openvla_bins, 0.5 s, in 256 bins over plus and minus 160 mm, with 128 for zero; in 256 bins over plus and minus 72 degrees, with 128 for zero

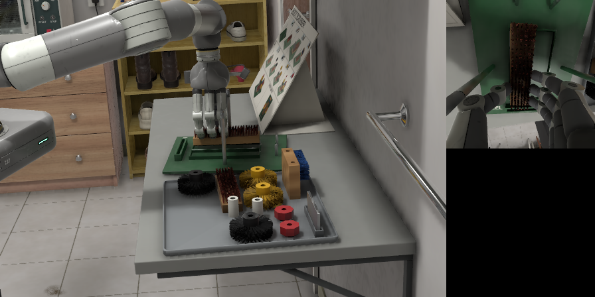R -24 -54 1927, 7 96 26, -10 26 -96, 32, tips 0 -28 175, 30 27 178, 0 27 178, -30 27 178. Camera 690, -5 -94 -35

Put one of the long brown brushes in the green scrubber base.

126 136 133 130 127 128 29 128 128 128 128 128 128 128 128 128 128 128 128
